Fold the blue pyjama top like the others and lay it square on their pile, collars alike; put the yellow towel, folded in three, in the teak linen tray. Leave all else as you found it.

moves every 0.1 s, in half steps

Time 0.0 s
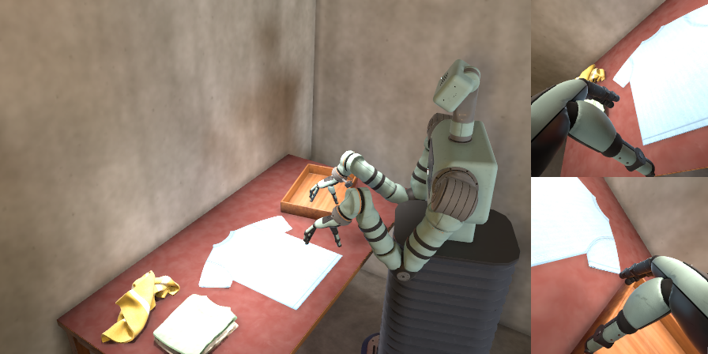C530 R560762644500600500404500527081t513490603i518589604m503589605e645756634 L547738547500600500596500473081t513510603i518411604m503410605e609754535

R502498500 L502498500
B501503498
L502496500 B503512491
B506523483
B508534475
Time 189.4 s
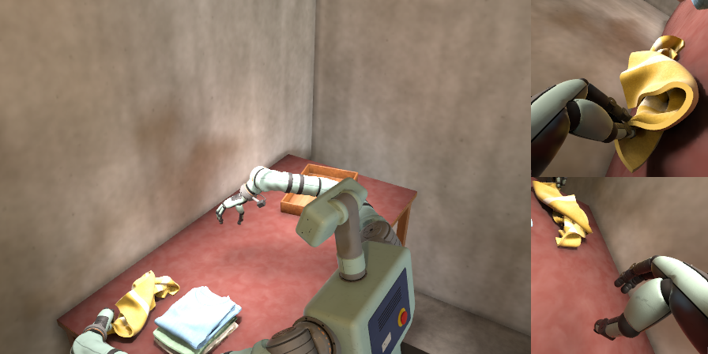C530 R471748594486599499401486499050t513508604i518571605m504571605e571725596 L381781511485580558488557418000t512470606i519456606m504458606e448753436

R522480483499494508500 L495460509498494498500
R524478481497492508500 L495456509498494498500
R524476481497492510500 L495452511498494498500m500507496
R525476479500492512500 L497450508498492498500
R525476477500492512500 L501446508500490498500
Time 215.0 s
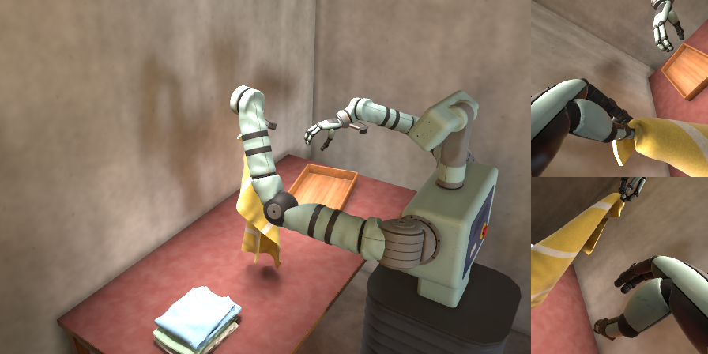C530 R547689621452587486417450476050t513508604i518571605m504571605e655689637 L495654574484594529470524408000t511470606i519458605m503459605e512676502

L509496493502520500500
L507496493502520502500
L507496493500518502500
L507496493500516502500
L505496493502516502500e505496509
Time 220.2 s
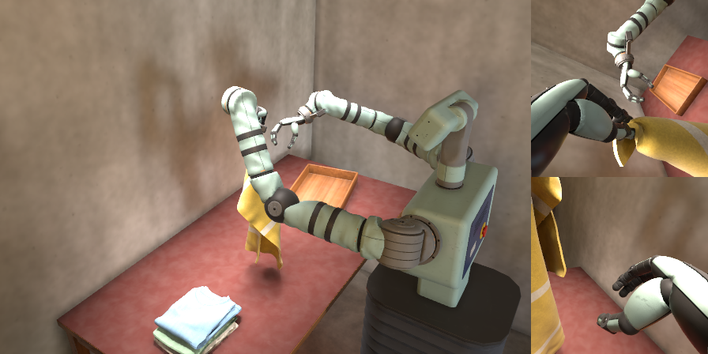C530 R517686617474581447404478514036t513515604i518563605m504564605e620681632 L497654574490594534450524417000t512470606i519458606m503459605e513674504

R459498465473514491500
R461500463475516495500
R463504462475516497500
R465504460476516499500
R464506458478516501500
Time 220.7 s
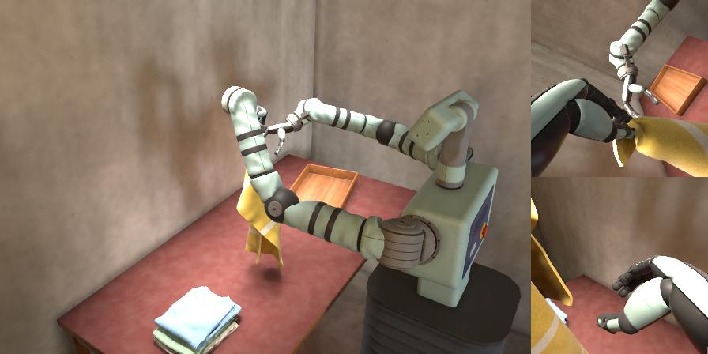C530 R505686607470567432406489532036t513515605i518563605m504564605e612682628 L497654574490594534450524417000t512470606i519458606m503459605e513674504

R466508458480514501500
R469508460480512501500
R471508461482510498500
R475508465484510500500
R480506468486510500500
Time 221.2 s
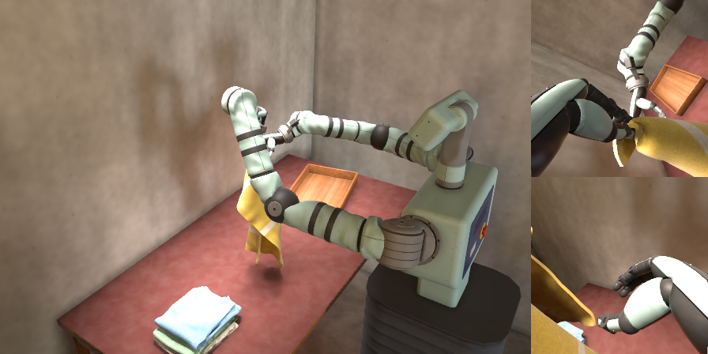C530 R496689596462554425410497543036t513515605i518563605m504564605e606685624 L497654574490594534450524417000t512470606i519458606m503459605e513674504

R485504474488508500500
R492502483
R499500492498502500500
hold
hold
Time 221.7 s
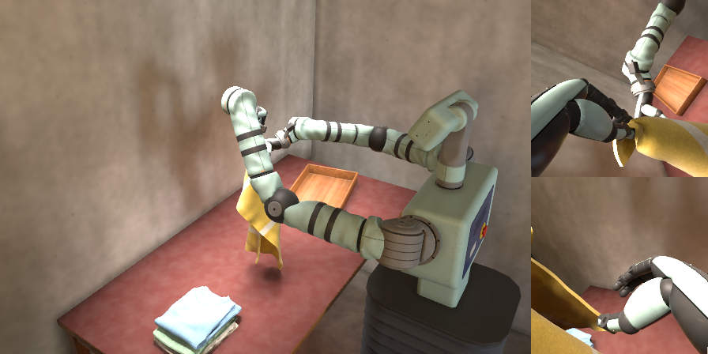C530 R493690592459550424412500547036t513515605i518563605m504564605e604685623 L497654574490594534450524417000t512470606i519458606m503459605e513674504

hold
hold
hold
R499500492
R496506486
R493510481
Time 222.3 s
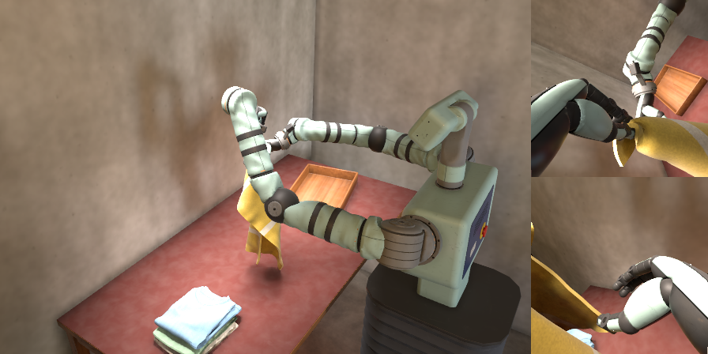C530 R493691591459550423412500547036t513515605i518563605m504564605e603686622 L497654574490594534450524417000t512470606i519458606m503459605e513674504

R491512477
R490514473
R490514473e487500490
R491512475
R491512477
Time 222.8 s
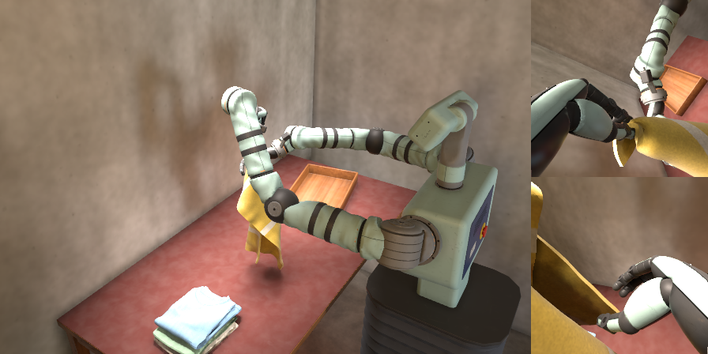C530 R490695585459550423412500547036t513515605i518563605m504564605e600686620 L497654574490594534450524417000t512470606i519458606m503459605e513674504

R493510479
R496508482
hold
R503498496
R504496498
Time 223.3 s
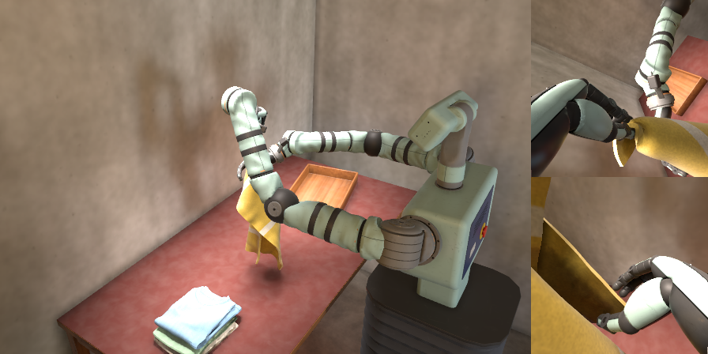C530 R488698581459550423412500547036t513515605i518563605m504564605e599687618 L497654574490594534450524417000t512470606i519458606m503459605e513674504

hold
Rt500504500i500498501m500498501
Rt500506500i500496501m500496501
Rt500506500i500495500m500495500
Rt500505500i500493500m500494500
Rt500505500i500493500m500494500
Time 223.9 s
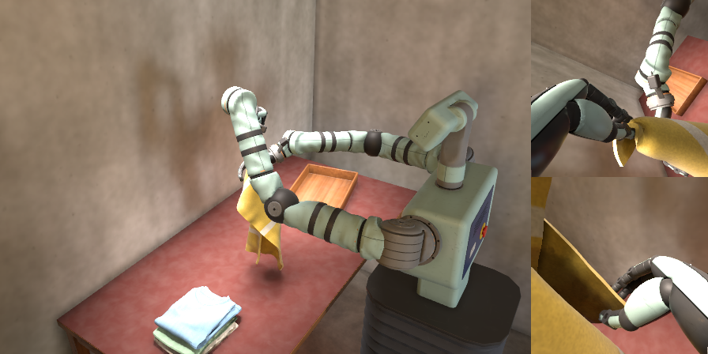C530 R488698581459550424412500547025t513521605i518558606m504559605e599687618 L497654574490594534450524417000t512470606i519458606m503459605e513674504

Rt500505500i500494500m500495500
Rt500504500i500493500m500494500
Rt500505500i500493500m500494500
Rt500505500i500494500m500494500
Rt500505500i500493500m500494500
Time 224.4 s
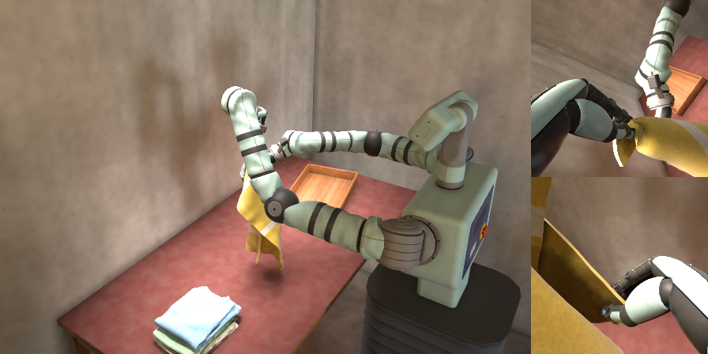C530 R488698581459550424412500547009t513527605i518549606m504550606e599687618 L497654574490594534450524417000t512470606i519458606m503459605e513674504

Rt500505500i500493500m500494500
Rt499505500i500493499m500494500
Rt499506500i500492498m500494500
Rt499507499m500494499
Rt500505499i500496499m500498499
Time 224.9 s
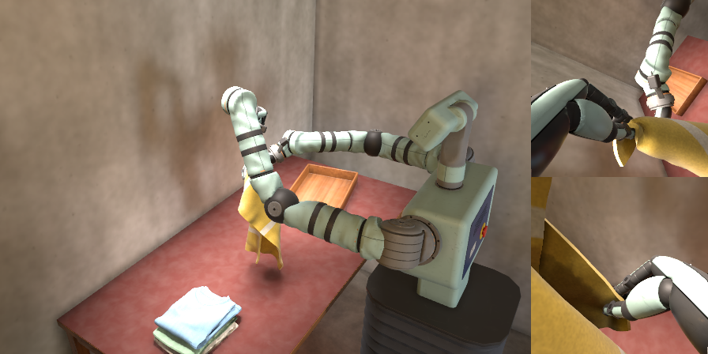C530 R488698581459550424412500547001t512530606i518542605m504543607e599687618 L497654574490594534450524417000t512470606i519458606m503459605e513674504

Rt501513496i499492497m500495497
Rt502520493i498488495m500493496
Rt502524491i497485493m501491496
Rm501492496
hold
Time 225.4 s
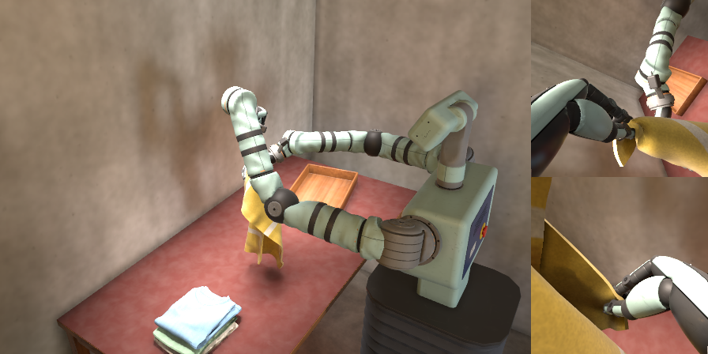C530 R488698581459550424412500547000t513531606i519541605m504542606e599687618 L497654574490594534450524417000t512470606i519458606m503459605e513674504

hold
hold
hold
hold
R501494504 L502496498499504506500
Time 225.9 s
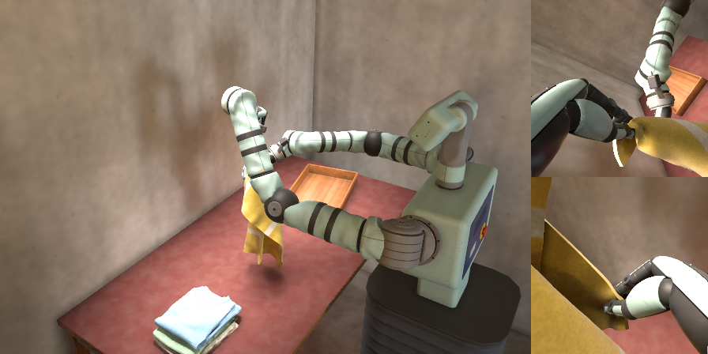C530 R488698581459550424412500547000t513531606i519541605m504542606e599687618 L497654574490594534450524417000t512470606i519458606m503459605e513674504

R499490508502498500500 L501496496498506514500
R499488508 L503498496496506519500
R499488508502498500500 L505498495497508521500
R499488508502498498500 L505496495497508523500
R499488508502498498500 L503496496497508525500
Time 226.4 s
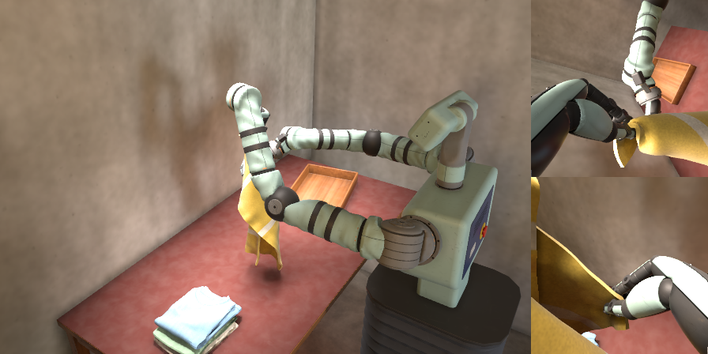C530 R487696584461552424411501545000t513531606i519542605m504542606e597686617 L496654573476592532441513420000t512470606i519458606m503459605e514673504

R499490508504498499500 L503498496497510525500
R499490510504498499500 L503498496497510523500
R501488510502498500500 L503498496495510525500
R501486510504498499500 L503498496495512525500
R501488510504498498500 L503498496495512525500
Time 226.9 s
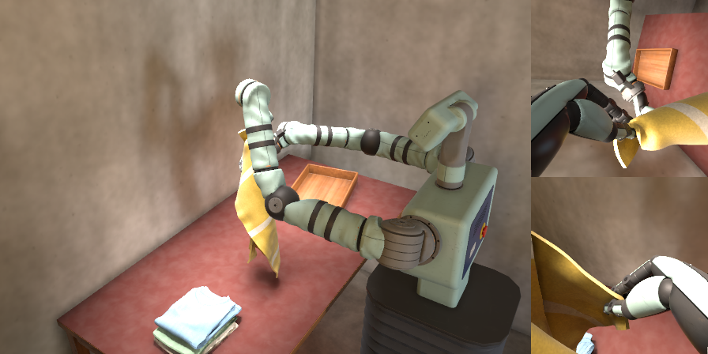C530 R486694587463554424410500544000t513531606i519542605m504542606e596685616 L496655572460586532434497425000t512470606i519458606m503459605e514673504

R501488508504498498500 L503500494493512527500
R501488508504498499500 L503500494493512527500
R501488508504498499500 L503498494493514527500e505502509
R503488508502498500500 L503498496491514527500
R505488507504496498500 L503500496491514527500e500498500
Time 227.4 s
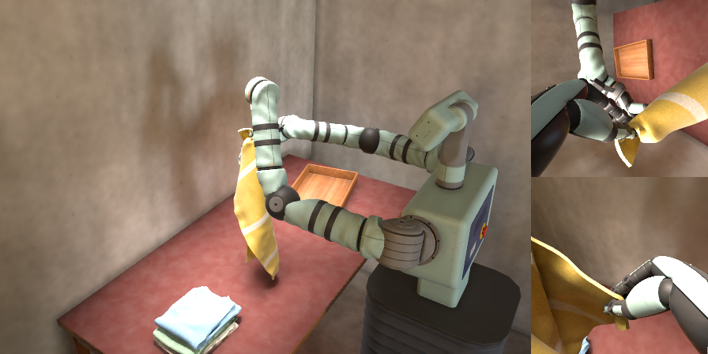C530 R485691590466557425409500541000t513531606i519542605m504542606e595683615 L495655571443575533429474435000t513471606i519458606m503460605e514673505

R505488507 L503500494492514529500e495498491
R505488505504498499500 L503500494490514530500
R505488507506498499500 L503500494487516528500e497494492
R505488507504498498500 L503500494487516528500e494492489
R507488505504496498500 L501502494487516528500
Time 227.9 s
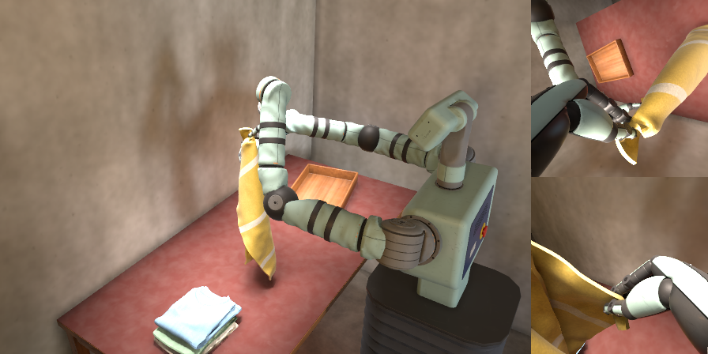C530 R486689593469560426408500539000t513531606i519542605m504542606e594680614 L495655570428560535432446451000t513471606i519458606m503460605e513671502

R507488505 L501502496487516528500e497496492
R509488505506498499500 L501500496485516528500e496492488
R509488505506498499500 L501500494485518528500
R509488507506496499500 L503502494484518528500e494492487
R509488507506496497500 L501502494484518528500
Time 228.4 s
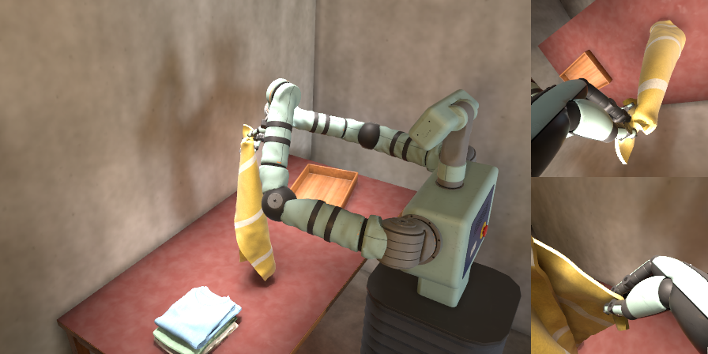C530 R488687595472564428407500536000t513531606i519542605m504542606e593678614 L495656570420544541443423471000t513471606i519458606m503460604e511669498

R509486507506496497500 L499502494483518526500e497494492
R509484507506496499500 L501500494481518527500e496484486
R511488505508496499500 L503500494480518529500
R511488505508496499500 L503502496479518527500e499492496
R511486507508496499500 L501500496479518525500e499488494
